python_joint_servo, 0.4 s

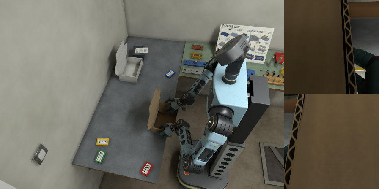R joints 2 38 -62 112 -25 -66 -8, 383 -139 43, 69 -5 -72, 7 100 0, 60, tips 19 -36 131, 19 40 131, -19 21 131, -19 -35 131. L joints 19 32 -81 104 -20 -69 -3, 391 74 32, 69 -3 -73, 5 100 0, 4, tips 19 13 128, 19 -8 126, -19 -7 129, -19 12 129. Torso joints 832. Base. Camera 249 813 1462, 19 -58 -79, -97 -24 -6
right.servo_j([0.034, 0.668, -1.089, 1.955, -0.445, -1.157, -0.144])
right.gripper.move(0.060)
right.move_thumb(0.019, -0.036, 0.131)
right.move_index(0.019, 0.040, 0.131)
right.move_middle(-0.019, 0.021, 0.131)
right.move_ring(-0.019, -0.035, 0.131)
left.servo_j([0.333, 0.561, -1.409, 1.823, -0.354, -1.197, -0.056])
left.gripper.move(0.004)
left.move_thumb(0.019, 0.013, 0.128)
left.move_index(0.019, -0.008, 0.126)
left.move_middle(-0.019, -0.007, 0.129)
left.move_ring(-0.019, 0.012, 0.129)
torso.move(0.832)
base.move(0.000, 0.000, 0.000)

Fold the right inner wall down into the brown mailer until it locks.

right.servo_j([0.024, 0.680, -1.090, 1.945, -0.490, -1.137, -0.116])
right.gripper.move(0.038)
right.move_thumb(0.019, -0.026, 0.131)
right.move_index(0.019, 0.027, 0.131)
right.move_middle(-0.019, 0.009, 0.128)
right.move_ring(-0.019, -0.022, 0.129)
left.servo_j([0.331, 0.565, -1.410, 1.821, -0.362, -1.188, -0.050])
left.gripper.move(0.000)
left.move_thumb(0.019, 0.003, 0.123)
left.move_index(0.019, 0.000, 0.121)
left.move_middle(-0.019, 0.018, 0.114)
left.move_ring(-0.019, -0.013, 0.115)
